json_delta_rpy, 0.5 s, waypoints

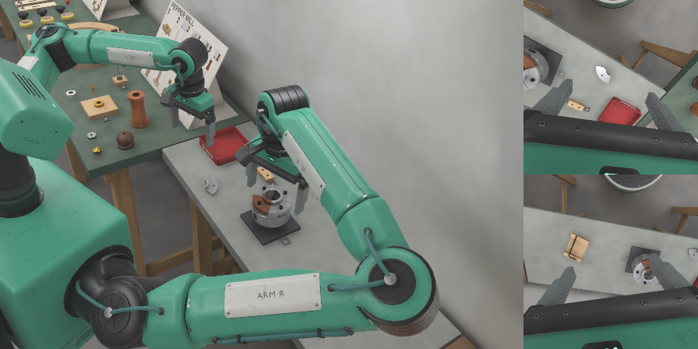R 435 -254 1171, 0 0 -100, 0 100 0, 110. L 537 79 1105, 0 0 -100, 0 100 0, 110. Base. Camera -165 -642 1855, 61 43 -66, 61 -79 5

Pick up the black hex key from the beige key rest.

{"right": {"position": {"x": -1.9, "y": 0.0, "z": 1.0}, "rotation": {"roll": 0.0, "pitch": -0.1, "yaw": 0.0}}, "left": {"position": {"x": -2.0, "y": 0.0, "z": 1.7}, "rotation": {"roll": 0.0, "pitch": -0.1, "yaw": 0.0}}, "base": {"forward": 71.9, "left": 19.1, "turn_left": 0.0}}
